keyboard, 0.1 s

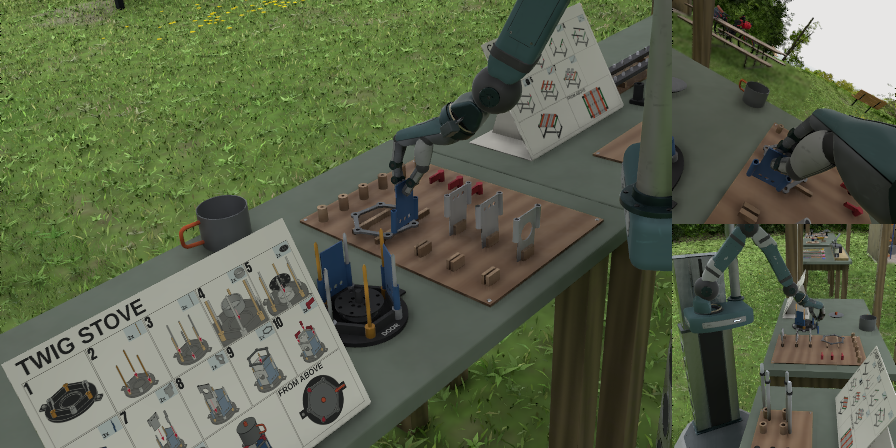R 56 615 1212, -30 95 -12, -68 -13 72, 0, tips 15 40 124, 21 52 125, 4 54 125. Base. Camera 737, -5 49 87, 100 10 0

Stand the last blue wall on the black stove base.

> a12 r16 w11
